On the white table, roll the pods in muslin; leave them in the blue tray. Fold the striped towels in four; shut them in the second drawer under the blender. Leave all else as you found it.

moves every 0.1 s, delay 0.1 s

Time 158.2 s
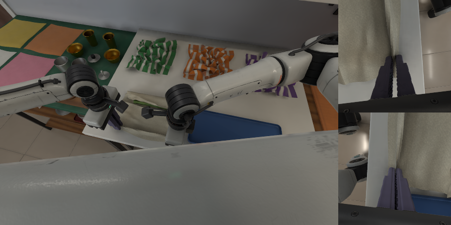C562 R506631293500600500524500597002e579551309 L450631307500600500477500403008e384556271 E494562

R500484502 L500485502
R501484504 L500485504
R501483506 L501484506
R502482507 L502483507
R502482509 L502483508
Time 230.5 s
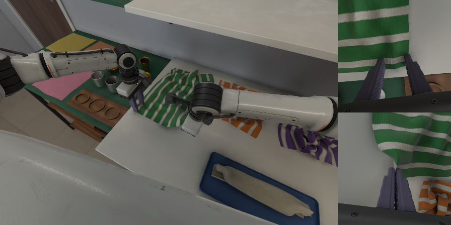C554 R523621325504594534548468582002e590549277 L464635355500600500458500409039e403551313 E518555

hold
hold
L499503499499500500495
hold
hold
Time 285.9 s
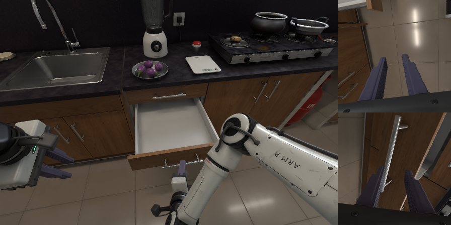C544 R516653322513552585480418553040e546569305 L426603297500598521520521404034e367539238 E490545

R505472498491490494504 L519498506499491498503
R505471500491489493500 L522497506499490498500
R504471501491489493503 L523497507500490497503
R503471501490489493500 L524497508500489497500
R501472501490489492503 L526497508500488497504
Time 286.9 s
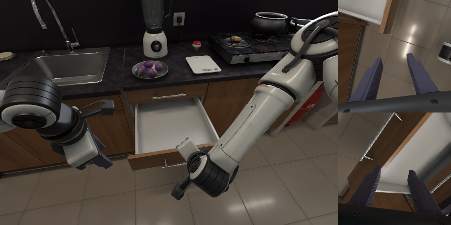C544 R519622323498578562436451560054e568521312 L453599305502598520559515421049e382541266 E490545

R493477516490488493500e523478490 L531496510500486496504
R492478517491488493500 L530496509500486497500
R491478519491489493505 L529496509500487497503
R491479520491490493500 L529496509500487496500
R490481520491489494500 L528497508500487496503
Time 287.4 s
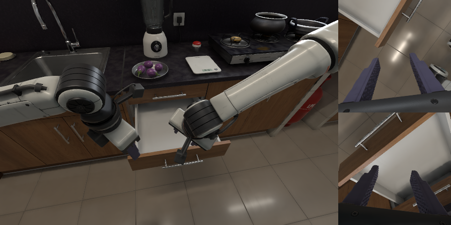C544 R514610332498589545419472551064e579509307 L470597310503598519579510439060e396541279 E490545

R490483520491489494500 L527497508500488496500
R490484520492490494504 L526497508500489497503
R489486519493491494500 L523497507500489497500
R490488518493492495500 L521497506500490497503
R489488518494494496500 L522498505500492497500
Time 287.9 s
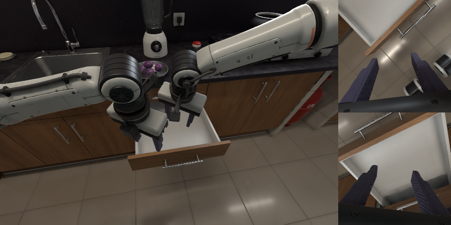C544 R509600344501595530408490537068e574506306 L484595315504598520592504460066e409541286 E490545

R489487518493497494500 L522501502500494500500
R490489515492499492500 L519501503501494503500
R494494511494499494503 L511499504501495502500
L505499502501498501500
hold
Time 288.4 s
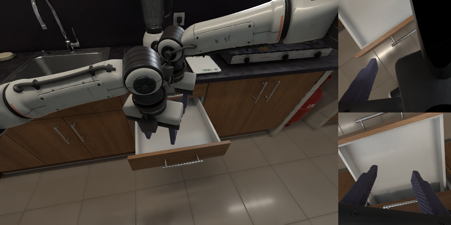C545 R504595352503598521403498524068e568508308 L494594318507598519597498474069e417542289 E490545

hold
hold
R501499501 L500501499501501503500
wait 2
L500501498505502503500
L500502498508502502500
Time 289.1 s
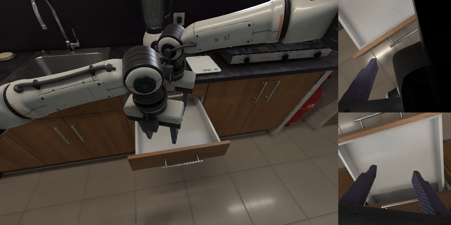C544 R503595352502598521403497524071e568509309 L494594318508598519597497475069e417542289 E490545

L500501497510502502500
L499500499511501501500e496496499
L499500500511501500500
L499500500508501500500
L499500499504500500500
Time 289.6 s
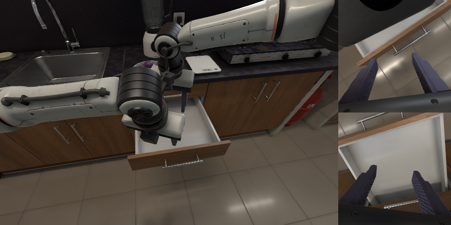C544 R503594353505598520404500526071e566508309 L495594317508593537596502473069e415541288 E490545

hold
hold
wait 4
L500500499
hold
hold
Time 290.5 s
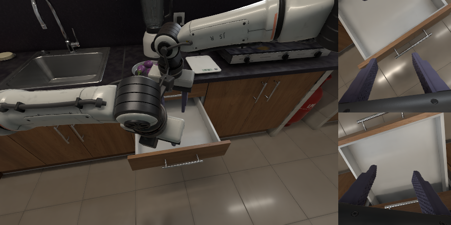C544 R504594353505598520404500527071e566508309 L494594317508591540596503473069e414541288 E490545

hold
B500500499
B500500495
B500500489
B500500484
B500500478
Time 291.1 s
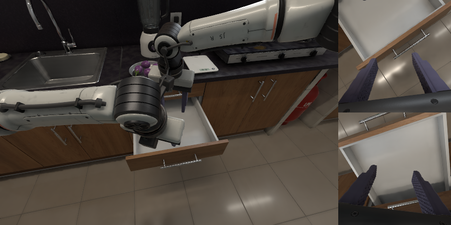C544 R504594353505598520404500527071e565508309 L494594317508591540596503473069e414541288 E490545

R501500500 B500500473
B500500468
L501500500 B500500463
B500500457
L500500500500501500500 B500500453
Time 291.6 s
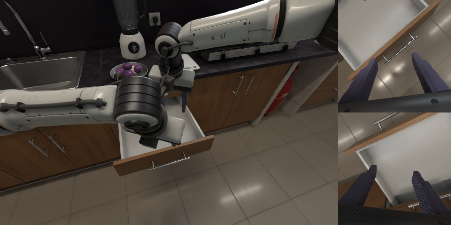C544 R504594353505598520404500527071e564508310 L495594317508591540596503473069e413541287 E490545

L500500500 B500500449
B500500444
R501500500 L501500500 B500500440
B500500437
B500500433
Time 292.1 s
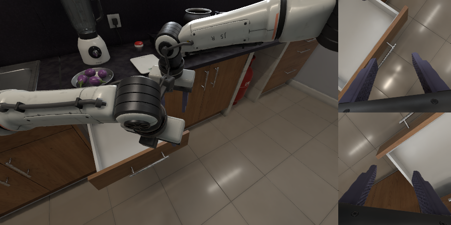C544 R504594353505598520404500527071e564508310 L495594317508591540596503472069e412541286 E490545

B500500430
B500500427
B500500425
B500500423
B500500421
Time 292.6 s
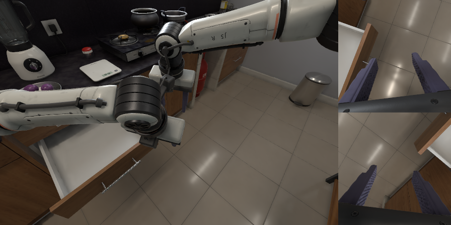C544 R504594353505598520404500527071e563508310 L495594317508591540596503472069e412541286 E490545

B500500419
B500500418
B500500417
B500500417
B500500417
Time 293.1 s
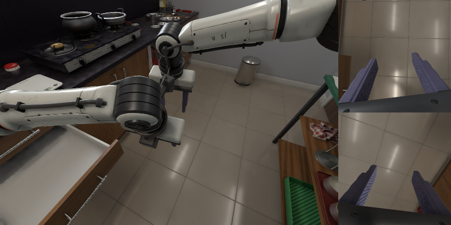C544 R504594353505598520404500527071e563508311 L495594317508591539596503472069e412541285 E490545

B500500417
B500500418
B500500419
B500500420
B500500422
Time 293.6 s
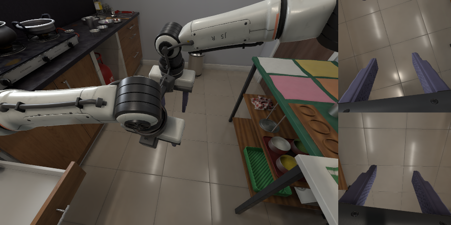C544 R504594353505598520404500527071e563508311 L495594317508591539596503472069e412541285 E490545

B500500425
B500500428
B500500430
B500500433
B500500436
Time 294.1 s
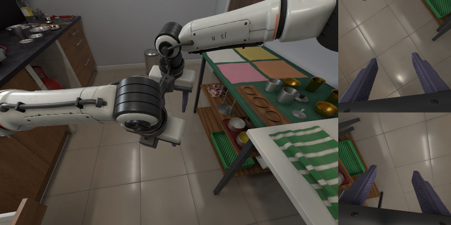C544 R504594353505598520404500527071e564508310 L495594317508591540596503472069e412541286 E490545

B500500440
B500500445
B500500449
B500500453
B500500457
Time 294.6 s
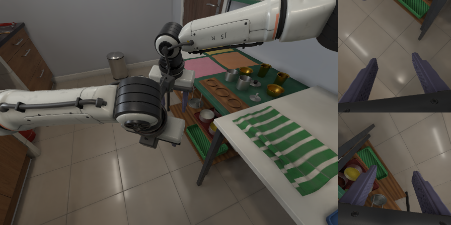C544 R504594353505598520404500527071e565508310 L495594317508591540596503472069e413541287 E490545

R499500500 B500500463
B500500468
L499500500 B500500473
B500500478
B500500484
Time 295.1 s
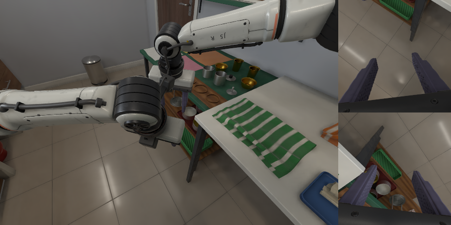C544 R504594353505598520404500527071e565508309 L494594317508591540596503472069e414541288 E490545

R499500500 B500500489
L499500500 B500500494
B501500495
B505500489
B510500478
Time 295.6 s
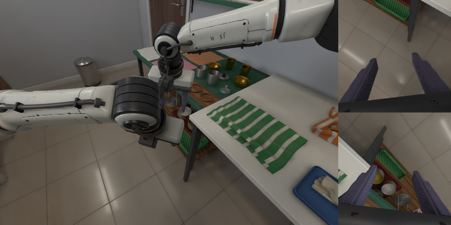C544 R504594353505598520404500527071e566508309 L494594317508591540596503472069e414541288 E490545

R501501501 L501500501 B514499465
B518499455
R502500500 L502500500 B522499446
B525499439
B527498432
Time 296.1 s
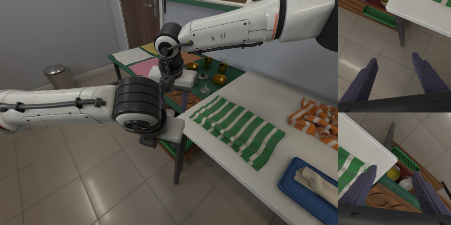C544 R504594353505598520404500527071e564508309 L495594317509591540596503472069e413541285 E490545

B528498428
B529498426
B530498425
B530498426
B529498428
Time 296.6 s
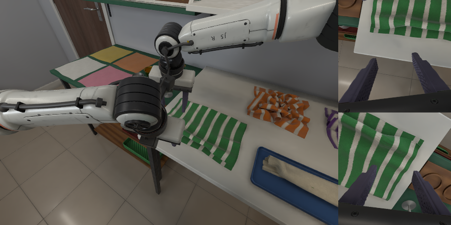C544 R504594353505598520404500527071e564508309 L495594317508591540596503472069e413541284 E490545

B527498433
B524498440
B521499447
B517500456
B513500466
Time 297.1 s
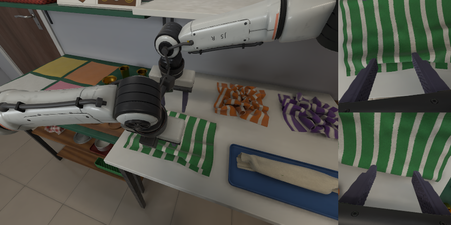C545 R504594353505598520404500527071e565508309 L495594317508592539596503472069e413541286 E490545

B509500478
R499500500 B505500489
R498500500 L498500500
hold
hold
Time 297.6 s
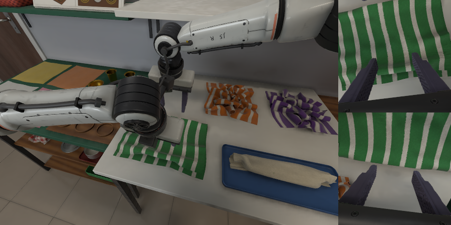C544 R504594353505598520404500527071e566509309 L494594317508591540596503472069e414541288 E490545

hold
R500501500 L500501500
R499504500499500500500 L500504501499500500500
R499509501497500501500 L499508502497499500500
R498512501496499501500 L499512503495499501500
R498514501496499501500 L499514503495499501500
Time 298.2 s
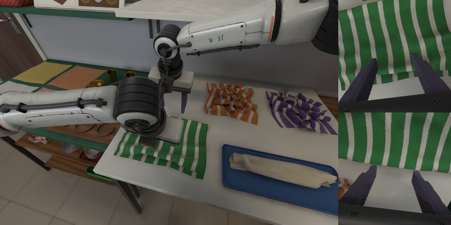C544 R503596353505598518404500527071e565510309 L494596317508592538596503473069e414542288 E490545

R498516501495499501500 L499515504495499500500
R497517501495499501500 L499516504494499500500
R497518502495499502500 L499517504494499501500
R498517502495499502500 L499517504495499501500
R498516501495499501500 L499516504495499501500
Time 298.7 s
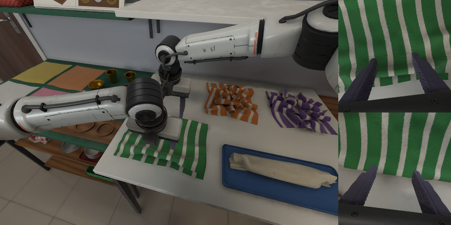C544 R502605354502600508403500525071e563518312 L494605320506596527597501474069e416547288 E490545

R497515501496499501500 L499514503495499500500
R498513501496500501500 L499511503496499500500
R499510501497500501500 L499509502497499501500
L499505501498499500500
R500501500500500500497
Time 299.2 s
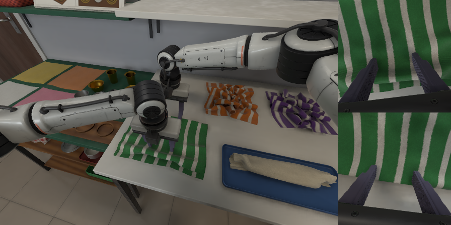C544 R501613354500600500403500524071e560525313 L493612321505598519597500476069e418550288 E490545

hold
R500500500
R500500500500500500509
hold
hold
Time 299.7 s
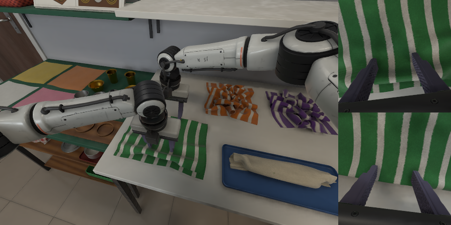C544 R501613354500600500403500524068e560525313 L493613321505598518597500476069e417550288 E490545

hold
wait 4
R500499501
hold
hold
hold
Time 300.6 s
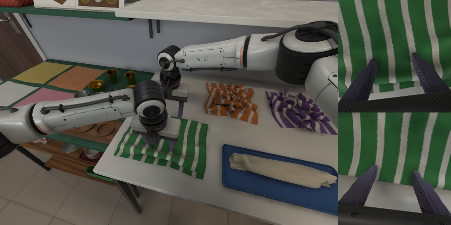C544 R501613354500600500403500524070e560525313 L493613321505598518597500476069e417550288 E490545

R500502499 L500502500
R500506499500500501500 L501506500500500501500
R500507499 L501508501
R500505500 L501506501
L500505500
hold
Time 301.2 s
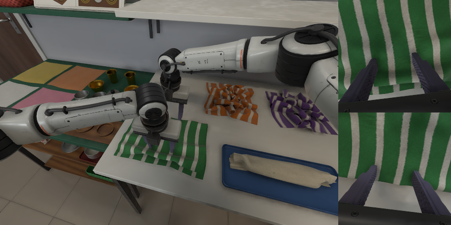C544 R501615354499600500403499524070e561526314 L493614322504598519597500476068e418551288 E490545

R500503500500500500490 L499505500500500500492
R500503500500500500490
R500503500500500500490 L500504500
hold
R500504500500500500503
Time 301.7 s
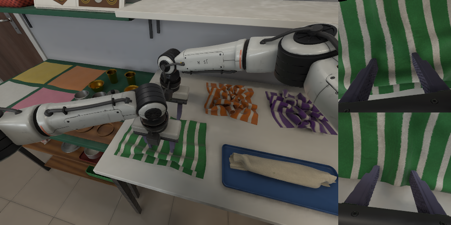C544 R501615354500600500403500524060e560526314 L493614322505598519597500476062e418551288 E490545

hold
R500503500499500500490 L499504500500500500493
R500503500499500500490
R500504500500500500490 L499505499
L499505499499500501500
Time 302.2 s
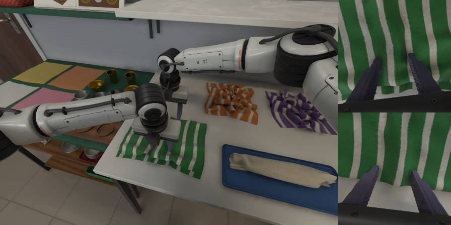C544 R501615354500600500403500524059e560526314 L493614322505598519597500476054e418551288 E490545

R501503500500500500503
hold
R501503500500500500490 L499504499500500500493
R501503500500500500490
R501504500500500500490
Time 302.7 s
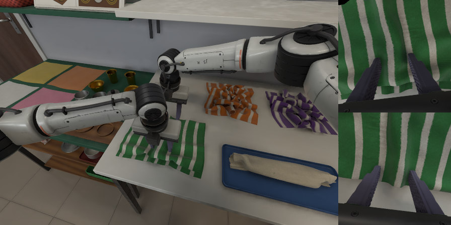C544 R501615354500600500403500524056e560526313 L493614322505598519597500477052e418551288 E490545

L499505500
R500503500499500500503
hold
R500504500500500500494 L500505499499500501492
R500504500500500500490
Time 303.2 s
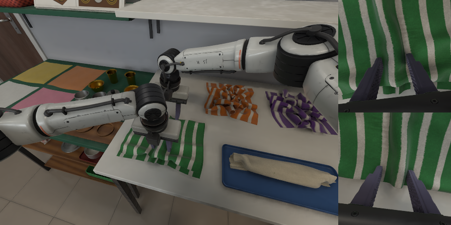C544 R501615354500600500403500524049e560526314 L493614322505598519597500477040e418551288 E490545

R501504500500500500490 L499504499
L499504499500500500503
R500503500500500500503
L499505499
R501504500500500500490 L499505499499500500494
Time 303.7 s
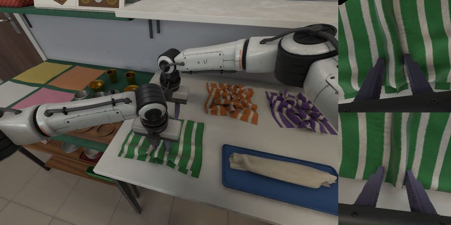C544 R501615354500600500403500524042e560526314 L493614322505598519597500477039e418551288 E490545

R501504500500500500490 L499505499499500500490
R501503500499500500490 L500505499499500501490
L500504499499500501490
R500504500 L499505499499501500503
R500504500 L499505500500501500500
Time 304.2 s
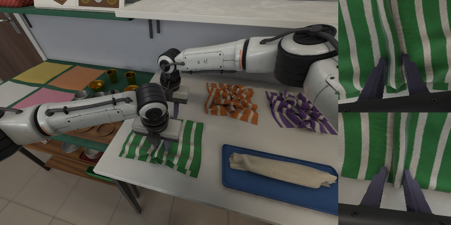C544 R501615354500600500403500524032e560526314 L493614322504598519597500477032e418551288 E490545

R500504500500500500494 L499504499500500500494
hold
L500505500499500501490
hold
R500503500500500500491 L499504500500500500494
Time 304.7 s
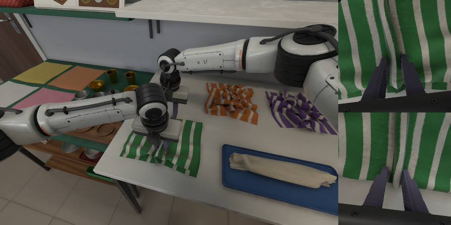C544 R501615354500600500403500524027e560526314 L493614322504598519597500476025e418551288 E490545

R500504500
hold
hold
R500504500500500500493 L500505499499500500490
L500505499499500500490
L500505499499500500503
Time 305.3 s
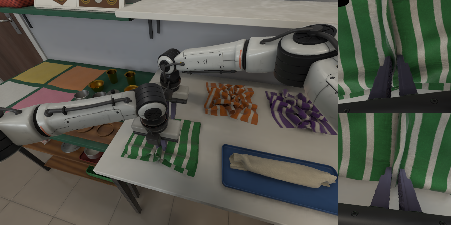C544 R501615354500600500403500524013e560526314 L493614322505598519597500477011e418551288 E490545

hold
R501504500499500500493 L500504499500500500497
R501504500499500500493
R501504500500500500503 L499505499
hold
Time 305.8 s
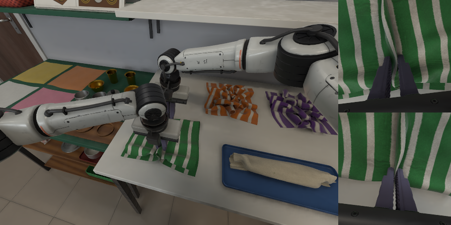C544 R501615354500600500403500524005e560526314 L493614322505598520597500477008e418551288 E490545

R500501501 L500500501500500500500
hold
L500501500500500500503
hold
hold
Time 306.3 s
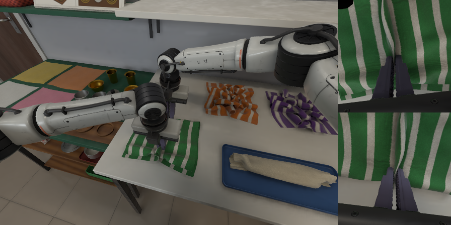C544 R500615354500600500403500524007e560526313 L493614322505598520597500477006e418551288 E490545

R500501500500500500495 L500501500499500500495
L500501500
L500501500500500500500
hold
hold
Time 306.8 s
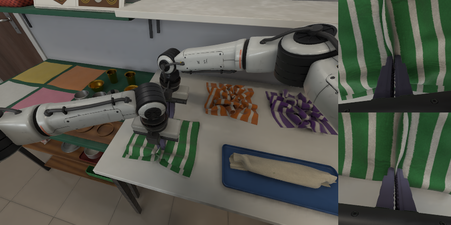C544 R500615354500600500403500524003e560526313 L493614322505598519597500477003e418551288 E490545

hold
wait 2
R500496501 L500496499
R500491500 L500491499
R500486500 L500486499
R500483500 L500484499499500501500
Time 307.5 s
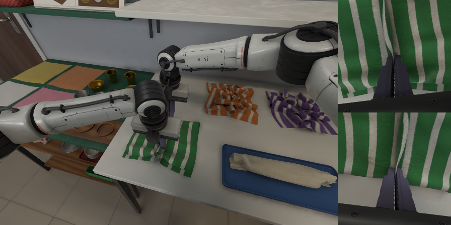C544 R501612354500600500403500524003e561525313 L493611322505598520597500477003e418551288 E490545

R500481500 L499482499
R500480499 L500481498
R500479498 L499479497
R499478498 L499479496
R499477497 L499478495499500500500
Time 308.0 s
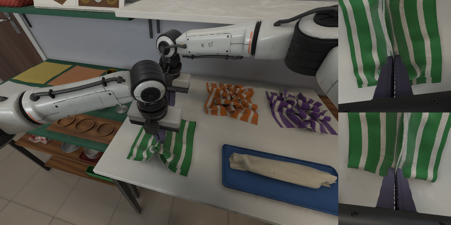C544 R500601353500600500403500524003e562520312 L493601321504598519597500477003e418546289 E490545

R499477496 L499478494
R499477495 L499478493
R499477494 L498478493
R499479493 L498479492
R498480493 L498481492e498487500
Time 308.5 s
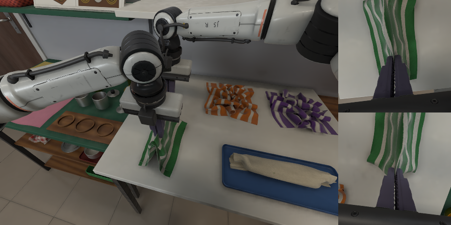C544 R500588350500600500403500524003e563513311 L492588318504598519597500477003e418540290 E490545

R498482494 L498483493e498487500
R499484494 L498484493e498484499
R499486495 L498486493e496481498
R499489496e499492497 L499489494e497485498
R499494498 L499494497
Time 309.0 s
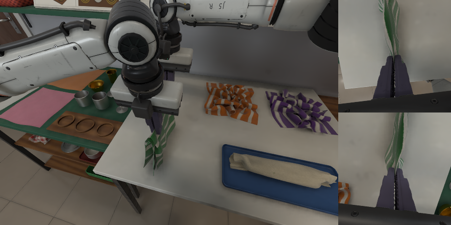C544 R499579346500600500403500524003e564508309 L491579314504598519597500477003e416531289 E490545

R500498500
hold
hold
hold
hold
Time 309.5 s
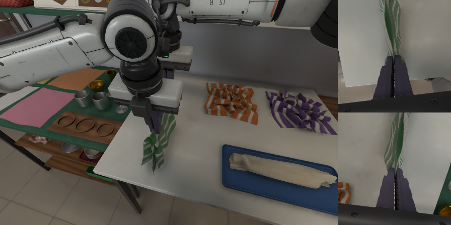C544 R498578346500600500403500524003e564507308 L491578314504598518597500477003e416530289 E490545

hold
hold
hold
hold
hold
